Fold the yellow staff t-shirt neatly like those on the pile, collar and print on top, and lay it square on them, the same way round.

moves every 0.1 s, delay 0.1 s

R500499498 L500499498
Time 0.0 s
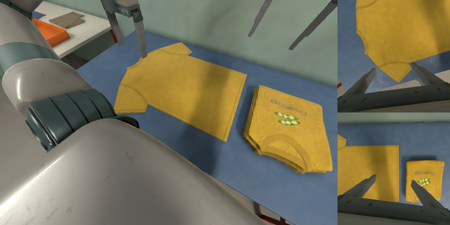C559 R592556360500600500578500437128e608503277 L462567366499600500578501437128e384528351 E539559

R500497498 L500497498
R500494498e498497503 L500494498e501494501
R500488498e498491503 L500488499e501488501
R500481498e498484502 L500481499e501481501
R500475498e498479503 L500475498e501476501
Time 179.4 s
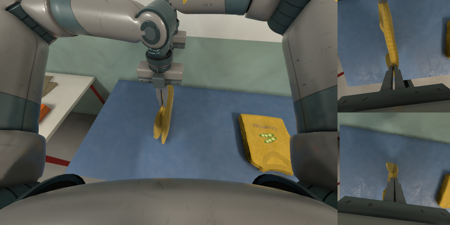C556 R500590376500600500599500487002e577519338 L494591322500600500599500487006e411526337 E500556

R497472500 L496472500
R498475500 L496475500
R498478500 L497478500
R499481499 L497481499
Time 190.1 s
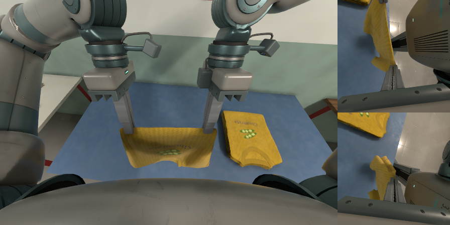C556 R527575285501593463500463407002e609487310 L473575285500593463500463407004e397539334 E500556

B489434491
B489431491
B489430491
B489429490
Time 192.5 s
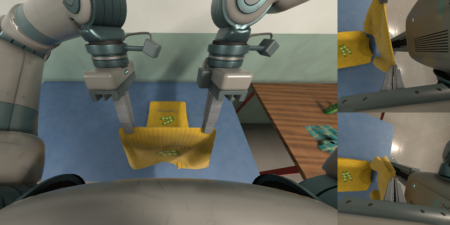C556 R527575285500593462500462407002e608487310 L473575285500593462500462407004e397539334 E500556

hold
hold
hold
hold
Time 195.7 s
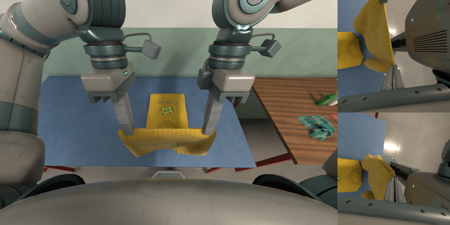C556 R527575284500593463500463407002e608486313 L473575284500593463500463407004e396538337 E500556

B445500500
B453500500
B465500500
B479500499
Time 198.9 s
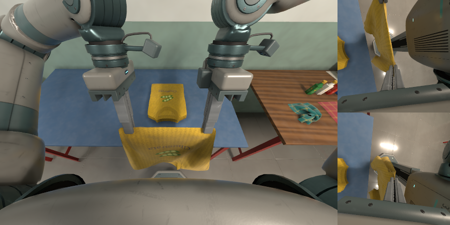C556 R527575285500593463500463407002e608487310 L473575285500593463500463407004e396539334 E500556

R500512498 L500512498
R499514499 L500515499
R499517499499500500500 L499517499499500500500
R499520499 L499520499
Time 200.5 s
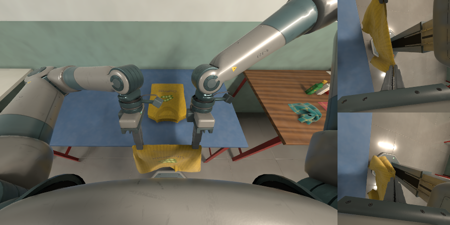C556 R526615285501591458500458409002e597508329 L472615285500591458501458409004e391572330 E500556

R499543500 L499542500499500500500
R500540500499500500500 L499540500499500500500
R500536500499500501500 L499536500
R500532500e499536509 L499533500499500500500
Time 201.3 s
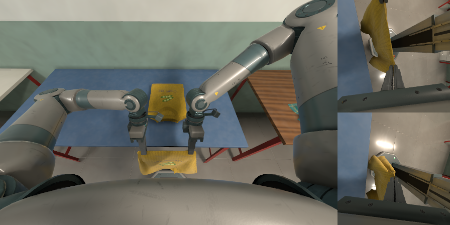C556 R526639286501589455501455411002e592531338 L471639285501590456501456410004e387589321 E500556

R500515499499500500500 L500515500
R500513499e504520501 L500513500
R500509499e505517500 L500508500
hold
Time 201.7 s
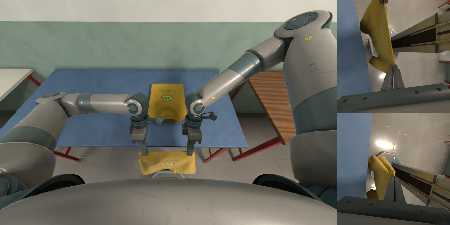C556 R526644286501589455501455411002e593537339 L471644286501589455501455411004e387593319 E500556

hold
R500499499
L500499498
R500499499
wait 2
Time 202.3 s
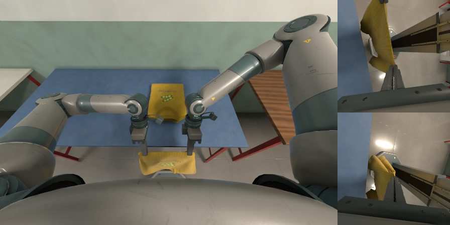C556 R526645286501589455501454411002e593539339 L471645286501589455501455411004e386593319 E500556

hold
R500500499
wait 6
R500501501 L500501501
R501503503 L500503503
R501505507 L500506506
R501507509 L501508509
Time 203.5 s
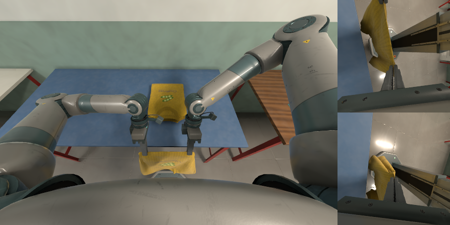C556 R526645287501589454501454411002e593540339 L471645286501589455501455411004e386593319 E500556

R500509513 L501509513
R500511516 L501511516500501500500
R500512519 L500511519
R501511521 L500511521
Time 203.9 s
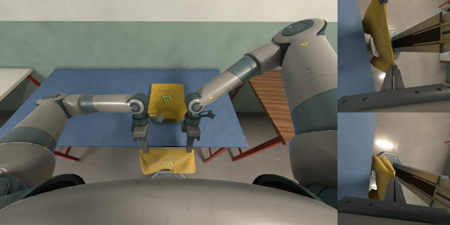C556 R526648291501589454501454411002e594542339 L471648290501589455501455411004e386594318 E500556

R501510522 L500510522500500500500
R500508522 L500508522
R500506519 L500506520
R500504516 L500504517
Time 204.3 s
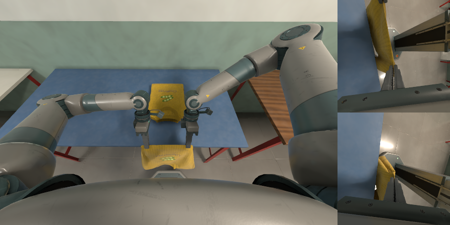C556 R526652298501589454501454411002e595545338 L471652297500589454501454411004e387594318 E500556

R500503513 L500503513
R500502509 L500502510
R500501506e500500500
Re498498500 Le502499501
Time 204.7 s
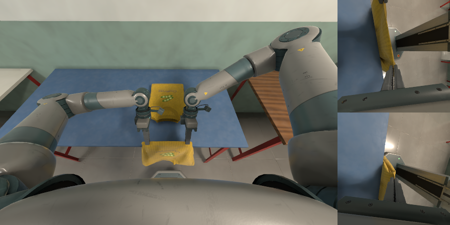C556 R526653303501589454501454411002e595546338 L471653302500589454501454411004e387594319 E500556

hold
hold
hold
hold
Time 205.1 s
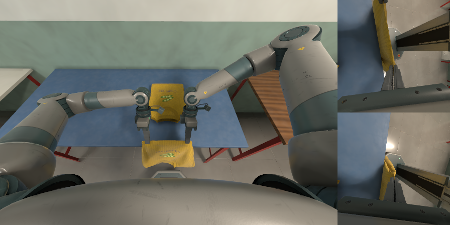C556 R526654304501589454501454411002e595545338 L471654303500589454501454411004e387593319 E500556

hold
hold
hold
hold
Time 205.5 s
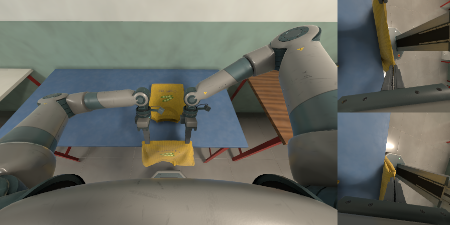C556 R526654304501589454501454411002e595545338 L471654303500589454501454411004e387594319 E500556

hold
B503500500
B511500500
B521500500
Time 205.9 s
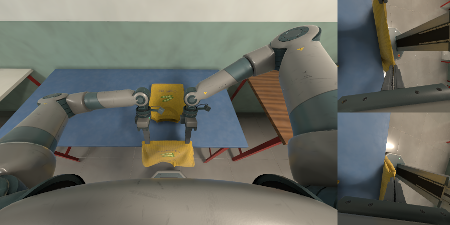C556 R526654304501589455501455411002e595545339 L471654303500589454501454411004e387594319 E500556

B531500500
B539500500
B545500500
B549500500
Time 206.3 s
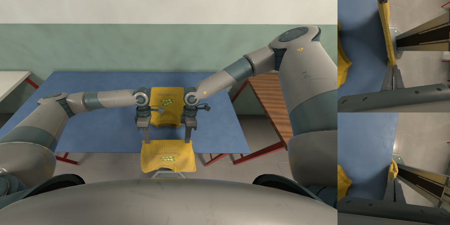C556 R526654305501589455501455411002e595546339 L471654304500589454501454411004e387594320 E500556

B551500500
B550500500
L500499499 B547500500
B543500500
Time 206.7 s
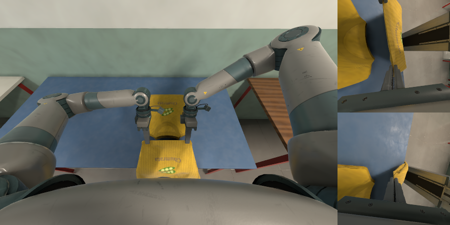C556 R526654304501589454501454411002e595545338 L471654303500589454501454411004e387593319 E500556

B537500500
B529500500
B520500500
B510500500
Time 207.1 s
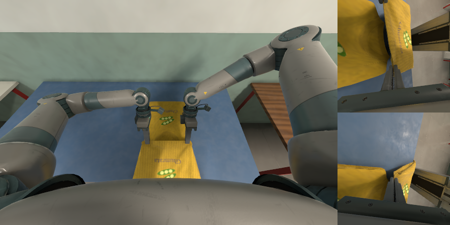C556 R526654303501589454501454411002e595545337 L471654302500589454501454411004e387593318 E500556

hold
hold
hold
hold
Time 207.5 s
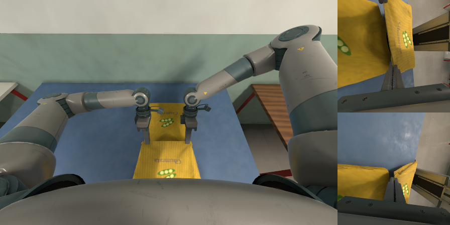C556 R526654303501589455501455411002e595545338 L471654303500589454501454411004e387593319 E500556

hold
hold
hold
hold
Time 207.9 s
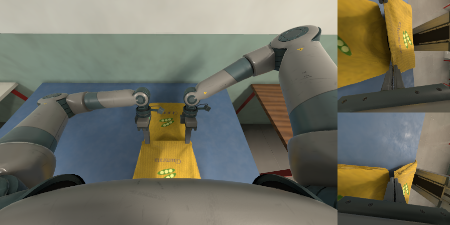C556 R526654304501589454501454411002e595545338 L471654303500589454501454411004e387593319 E500556

hold
hold
hold
hold
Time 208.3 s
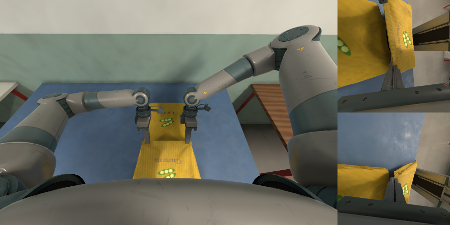C556 R526654304501589454501454411002e595545339 L471654303500589454501454411004e387593319 E500556

hold
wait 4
R500498502 L500498502
R500496505 L500496505
R500494507 L500494508
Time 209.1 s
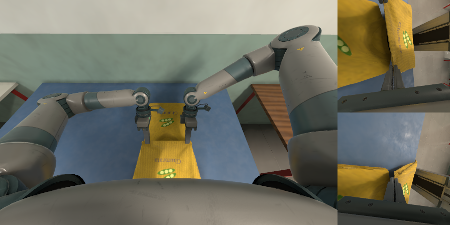C556 R526654304501589454501454411002e595545338 L471654303500589454501454411004e387593319 E500556

R500493509 L500493509
R500493510 L500493511
R500492512 L500492512501500500500
R500492514501500500500 L500491515
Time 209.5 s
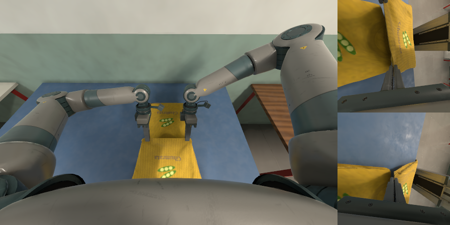C556 R526652307501589454501454411002e595544338 L471652307500589454501454411004e387592320 E500556

R500491517 L500490516
R501490519 L500490519501500500500
R500489522501500500500 L500489521
R500488524 L500489524
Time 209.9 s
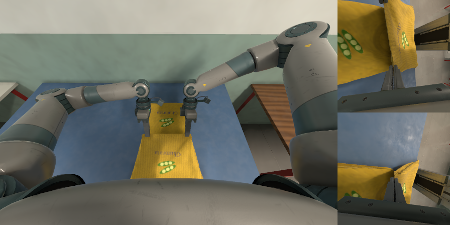C556 R526649313501589455501455411002e596543338 L471649312501589455501455411004e388590321 E500556

R500489526501500500500 L500489527501500500500
R500490529 L500490529
R500491531501500500500 L500490531502500500500
R500491533 L500491533
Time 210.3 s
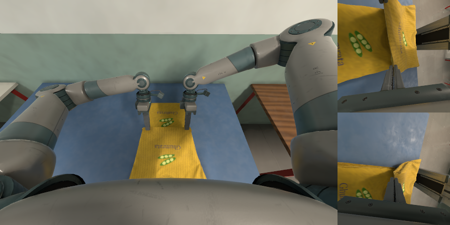C556 R525646322500590456501456410002e597541338 L471646321501590455501455410004e389587323 E500556

R500492534502500500500 L499492535
R500493535 L499493536502500500500
R500494536 L499493537
R500495535e490502503 L500494536
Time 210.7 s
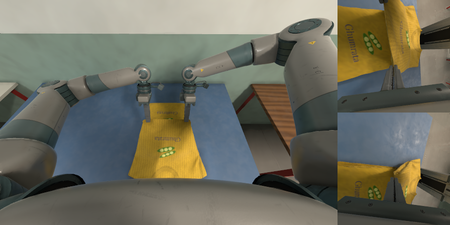C556 R525643333500590457501457410002e596541338 L471643333501590457501457410004e392584326 E500556

R500496535501500500500e487502504 L500496535
R500498533502500500500 L500498533502500500500
R500499531 L500499531
R500501528 L500501528
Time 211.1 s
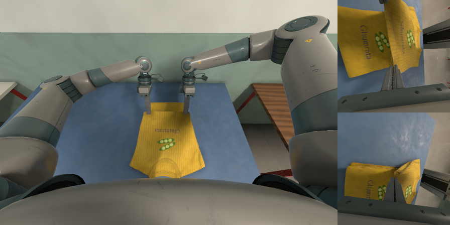C556 R525641345500591458501458409002e593540338 L471641344501591458501458409004e396580329 E500556

R500503526 L499503526
R500504524501500500500 L499504524
R500505521 L500505522502500500500
R500505518502500499500 L500505519
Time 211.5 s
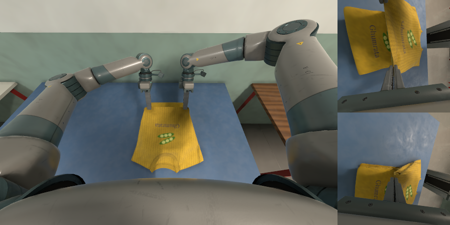C556 R525642354500591458501458409002e589542340 L470642353501591458501458409004e400580331 E500556

R500505516 L500505516
R500504513 L500504513
R500504512 L500504512
R500504510 L500503511
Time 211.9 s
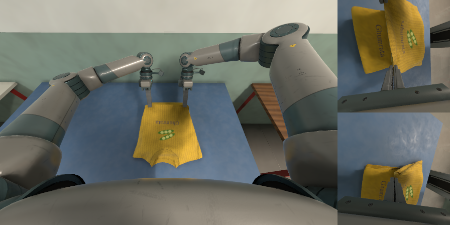C556 R525644359501591459501459409002e587544341 L470644358501591459501459409004e403580332 E500556

R500503509 L500503509
hold
hold
R501500500
